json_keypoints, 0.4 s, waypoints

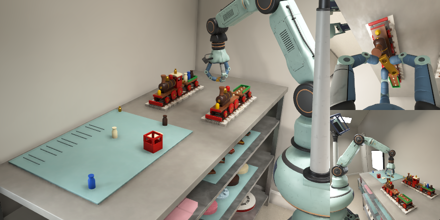R 442 -243 178, -11 -1 -99, 69 -72 -7, 26, tips 0 -23 132, 18 9 132, -17 9 132. Base. Camera -189 1202 683, 50 -78 -39, -84 -54 1
{"arm": {"points": [455.3, -241.4, 297.2, 425.7, -226.4, 179.6, 457.6, -259.6, 176.4], "thumb": [0.0, -23.2, 131.8], "index": [18.2, 9.5, 132.2], "middle": [-17.3, 9.1, 132.2]}, "base": [0.0, 0.0, 0.000]}

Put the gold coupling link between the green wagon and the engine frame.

{"arm": {"points": [424.4, -369.9, 315.5, 408.3, -356.8, 195.3, 431.4, -394.3, 196.2], "thumb": [0.0, -23.7, 132.0], "index": [16.8, 8.2, 131.2], "middle": [-15.9, 9.6, 131.2]}, "base": [0.0, 0.3, 0.000]}
